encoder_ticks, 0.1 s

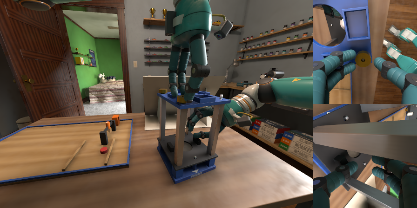R joints 72 33 -56 58 -59 71 97, 527 13 97, -23 78 -58, -17 56 81, 22, tips 0 -20 145, 12 19 146, -12 19 146. L joints 102 45 -68 105 -81 95 -69, 416 49 245, 0 1 -100, -87 -49 0, 28, tips 0 23 145, 12 -22 146, -12 -22 147. Torso joints 469. Base. Head 19 17. Camera 195 31 285, 90 32 -30, 33 -94 0
2869,2418,1408,2709,1378,2855,3150,22,0,-20,145,12,19,146,-12,19,146,3206,2563,1275,3237,1127,3130,1264,28,0,23,145,12,-22,146,-12,-22,147,469,0,0,2048,2269,2244

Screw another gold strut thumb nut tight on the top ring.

2869,2419,1407,2709,1376,2854,3150,30,0,-28,147,12,19,146,-12,19,146,3227,2569,1252,3234,1141,3112,1594,28,0,23,145,12,-22,146,-12,-22,147,469,0,0,2048,2269,2244
